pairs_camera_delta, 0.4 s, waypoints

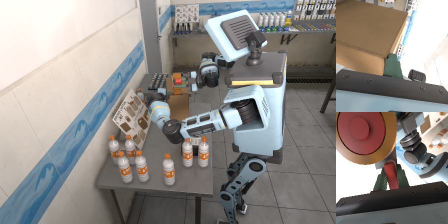R 50 -169 1282, -96 7 27, 7 100 -3, 22. L 2 -131 1478, 40 -31 86, 3 -93 -36, 0. Base. Camera 1044, -7 -83 -56

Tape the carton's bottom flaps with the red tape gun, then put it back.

R: position x=+2 y=+35 z=-15 rotation rx=+5.1 ry=-0.1 rz=-0.3 grip=-21 | L: position x=+1 y=+8 z=+6 rotation rx=-1.4 ry=-0.3 rz=+0.6 | base forward=+0 left=+0 turn_left=+0.0
